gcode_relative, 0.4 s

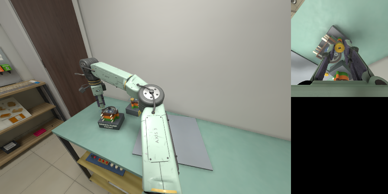R 599 478 952, 0 0 -100, 62 78 0, 26. Base. Camera 239 33 1313, 79 32 -52, 37 -93 0

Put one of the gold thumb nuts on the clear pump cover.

G91 G1 X-0.3 Y0.0 Z-0.3 A0.2 B0.1 C-48.0 S17.8
